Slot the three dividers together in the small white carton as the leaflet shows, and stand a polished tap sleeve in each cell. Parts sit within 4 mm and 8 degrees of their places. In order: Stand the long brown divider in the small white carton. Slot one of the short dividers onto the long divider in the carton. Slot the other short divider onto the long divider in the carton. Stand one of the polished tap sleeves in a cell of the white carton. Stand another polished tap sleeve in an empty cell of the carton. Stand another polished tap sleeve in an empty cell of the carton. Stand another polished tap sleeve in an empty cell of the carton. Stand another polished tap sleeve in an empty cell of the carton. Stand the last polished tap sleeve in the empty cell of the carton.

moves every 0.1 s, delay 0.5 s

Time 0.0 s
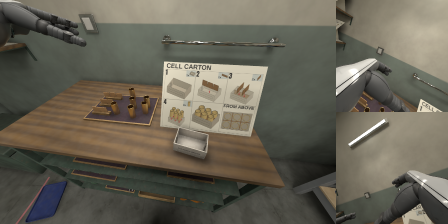C542 R510487306416526547538466586096t515488623i521606624m504606625e599524280 L445510331573537557556514418096t515512623i521394624m504394625e376551275

hold
R500497499 L500497499
R500491498e502489495 L500491498e502494500
R500483497e504481490 L500483498e503487498
R500477497501500500500e504476488 L499476498501500500500e503481497
R500474499e502476490 L500473499e505479502
R500475501e500477491 L501475500e507480504
R500478500e501479492 L500478501e505482500
R500479499e501481492 L500479500e503482497
R500480501e501481492 L500480500e503482497
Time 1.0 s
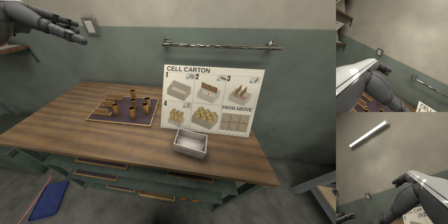C542 R510487307416526547537466586096t515488623i521606624m504606625e599524280 L445510332574537557556514418096t515512623i521394624m504394625e378552277

R500480502e501480492 L500480501e504483499
R501481502e501482493 L500481501e505484500
R501482501e500483494 L500483501e505485500
R500486501e501486495 L500487502e505489499
R500493502499500500500e501492496 L500494502499500500500e505495498
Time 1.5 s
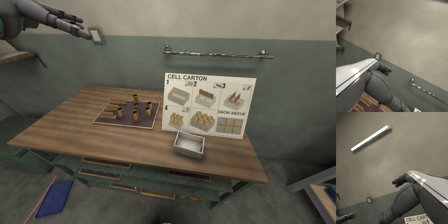C542 R511486313416526547537465586096t515488623i521606624m504606625e601525281 L446508338573537557556515418096t515512623i521394624m504394625e381554283

R500499502e501497498
hold
L500500501
hold
hold
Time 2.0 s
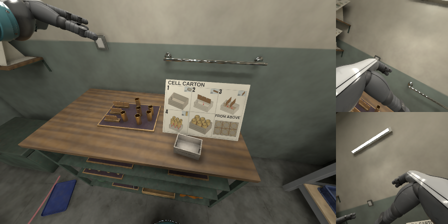C542 R511487318416526547538465586096t515488623i521606624m504606625e602525281 L447509343573537557556515418096t515512623i521394624m504394625e384556287

B499505495
L500499500 B498516482
B497530466
B496542453
B495551444
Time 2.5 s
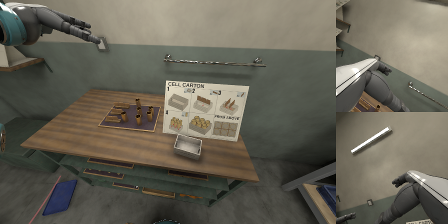C542 R512488318416526547537466586096t515488623i521606624m504606625e602526281 L447511343573537557556514418096t515512623i521394624m504394625e385558287

B495557437
B495558435
B495556438
B496550444
B496541454
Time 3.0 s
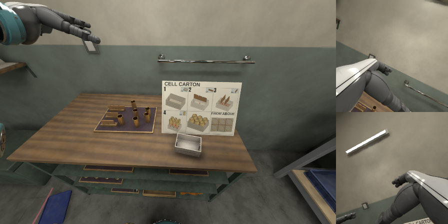C542 R512488318416526547537466586096t515488623i521606624m504606625e604526283 L447511343573537557556514418096t515512623i521394624m504394625e386557284

B497528468
B498514483
hold
hold
hold
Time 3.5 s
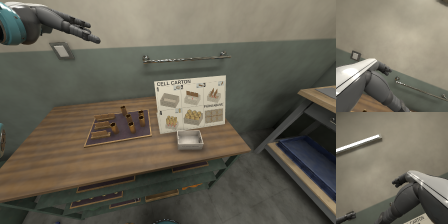C542 R512488318416526547537466586096t515488623i521606624m504606625e604526283 L447511343573537557556514418096t515512623i521394624m504394625e386557285

hold
hold
hold
hold
Le493495494
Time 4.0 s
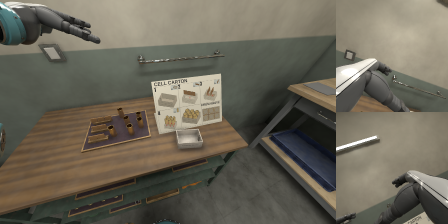C542 R512488318416526547538466586096t515488623i521606624m504606625e602526281 L447511343573537557556514418096t515512623i521394624m504394625e384557287

Le483484484
Le478476477
Le479476476
Le483477478
Le486477479
Le489481482
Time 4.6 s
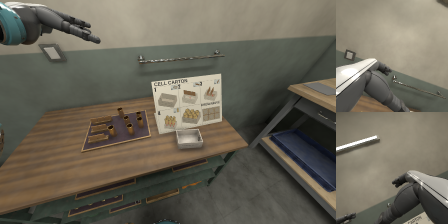C542 R512488318416526547537466586096t515488623i521606624m504606625e602526281 L447511343573537557556514418096t515512623i521394624m504394625e384556286

Le492484485
Le494486488
Le494487489
Le496489492
Re500500501 Le497490492
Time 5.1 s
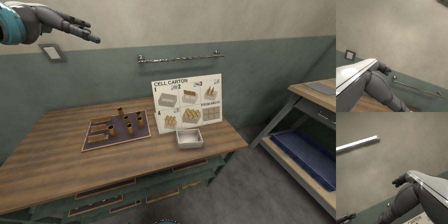C542 R512488318416526547537466586096t515488623i521606624m504606625e602526281 L447511343573537557556514418096t515512623i521394624m504394625e374544274

Le498492492
hold
Re500500501 Le499496497
hold
hold
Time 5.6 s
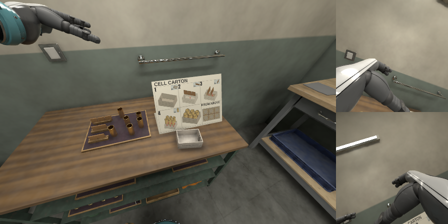C542 R512488318416526547538466586096t515488623i521606624m504606625e602526281 L447511343573537557556514418096t515512623i521394624m504394625e371537268

hold
hold
Lm500501500
Li498500500m500515500
Li496500500m500547485
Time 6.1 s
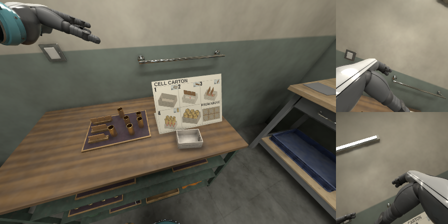C542 R512488318416526547538466586096t515488623i521606624m504606625e602526281 L447511343573537557556514418096t515512623i521394624m504394625e370534265

Li495500500m501554465
Lm502540454
Li498500500m502517465
Lm501505483
hold
hold
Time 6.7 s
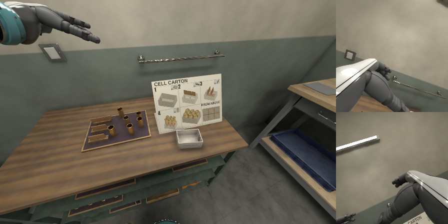C542 R512488318416526547537466586096t515488623i521606624m504606625e602526281 L447511343573537557556514418085t515512623i518395624m504429618e370534266

L493514504498501501500t500495501i500505501
L485528509497501503500t500489501i500511501
L479537511496502504500t500488501i500512501
L476542512496502505500t500487500i500512500
L476544513496502505500t500488500i500513500
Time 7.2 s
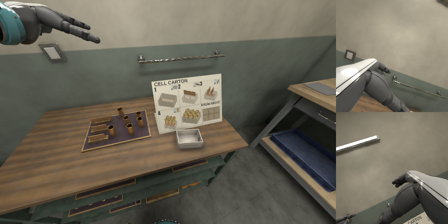C542 R512488318416526547537466586096t515488623i521606624m504606625e602526281 L447511343573537557556514418072t515512623i516395624m506457575e370534266

L476545513495502505500t500488500i500513500
L475545513495502505500t500487500i500513500
L475545514495502505500t500489500i500512500
L476545514495502505500t500491500i500512500
L476545513495502505500t500491500i500506500
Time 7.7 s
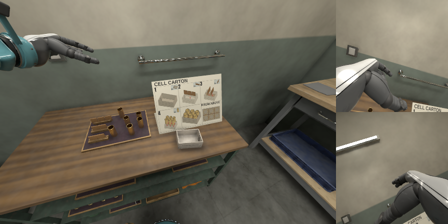C542 R512488318416526547537466586096t515488623i521606624m504606625e602526281 L437529348572546552553513416048t515497624i516411625m506457574e367538257

L475545513495502505500t500491500i500505500
L475545513495502505500t500499499i500504499
L476545514495502505500t501490498i501514497m500500498
L476544514496502505500t500497500i500501500m500499500
L476545513496502505500t500492499i500504499m500500499
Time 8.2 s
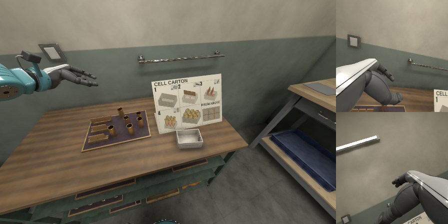C542 R512488318416526547537466586096t515488623i521606624m504606625e602526281 L425551355570555545548510413023t515481624i516429625m506457574e365540251

L476545513495502505500t499502501i499494502m500500501
L476545513495502506500i499496501
L475544514495502506500
L475545514495502506500e508509521
L476543514496502505500
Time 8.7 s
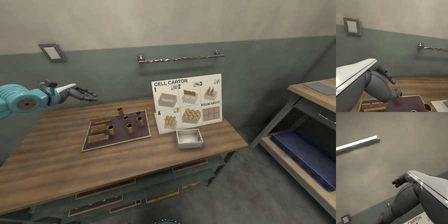C542 R512488318416526547538466586096t515488623i521606624m504606625e602526281 L411579363566566536543506410007t516470624i516439624m506456574e366541254

L477536513497502505500
L480530510497501504500
L488516506
L496506501499500501500
L500500500
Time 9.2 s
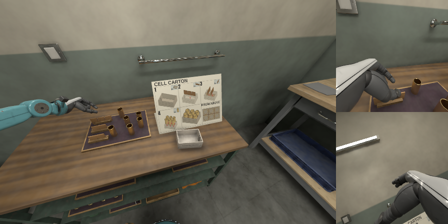C542 R512488318416526547538466586096t515488623i521606624m504606625e602526281 L398604370560575527539501408011t515472624i515435625m506456574e369547264

hold
L500500500
L498501497501500501500
L497502495501501501500
L502507498
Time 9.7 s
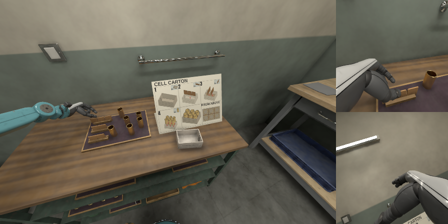C542 R512488318416526547537466586096t515488623i521606624m504606625e602526281 L391614373558579523537499407011t515472624i515435625m506456574e373552271

L507513502
L510516504
L509515503
L507511502
L503507502
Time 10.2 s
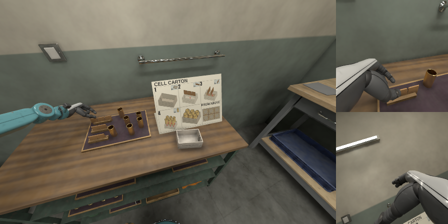C542 R512488318416526547537466586096t515488623i521606624m504606625e602526281 L390615372557579523537501407011t515472624i515435625m506456574e373552271

hold
L501501500
hold
Lt500494500i500505500
hold
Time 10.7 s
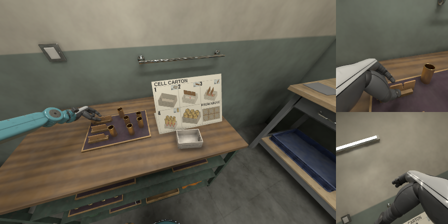C542 R512488318416526547538466586096t515488623i521606624m504606625e602526281 L394621373557579523537501407011t515472624i515435625m506456574e375556273

Lt500494500i500505500
Lt500495500i501505500
Lt500496500i501505500
Lt500495500i501505500
Lt500495500i500505500
